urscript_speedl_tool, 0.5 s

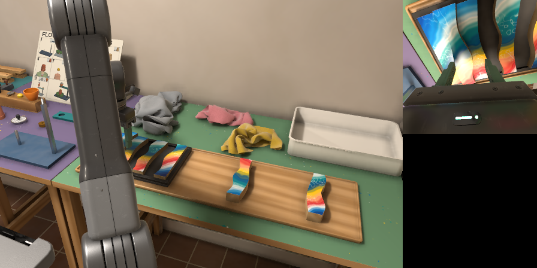R -248 578 920, 0 100 1, 88 0 -48, 62. Base. Camera 655, 1 51 86, 100 -2 0

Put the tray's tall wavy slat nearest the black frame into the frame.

speedl(in_tool([0.046, 0.243, -0.043, 0.01, 0.00, -0.17]), a=5)
rq_move(112)
set_base([0.000, 0.000, 0.000])
